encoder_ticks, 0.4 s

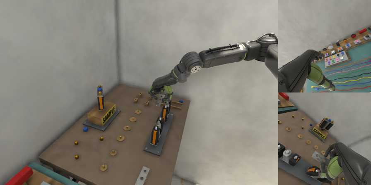R joints 72 102 -83 119 64 -48 42, 383 -476 139, 1 0 -100, 98 -22 1, 12, tips 18 27 108, 19 63 108, 6 45 63, -10 43 56, -22 41 51. L joints 86 54 -43 97 68 -104 31, 511 320 382, 0 0 -100, -100 0 0, 96, tips 15 12 123, 21 -106 124, 4 -106 125, -13 -107 122, -28 -104 102. Torso joints 435. Base. Camera 401 137 547, 11 -85 -52, -99 -14 3
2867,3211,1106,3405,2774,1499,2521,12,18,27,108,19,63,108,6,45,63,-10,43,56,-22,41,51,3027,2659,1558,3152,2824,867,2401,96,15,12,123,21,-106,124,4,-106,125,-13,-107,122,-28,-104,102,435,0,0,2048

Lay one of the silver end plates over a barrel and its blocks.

2888,3305,1047,3425,2807,1558,2453,0,17,33,104,20,52,103,7,44,63,-10,42,56,-21,41,52,3026,2659,1558,3151,2823,869,2401,96,15,12,123,21,-106,124,4,-106,125,-13,-107,122,-28,-104,102,436,0,0,2048
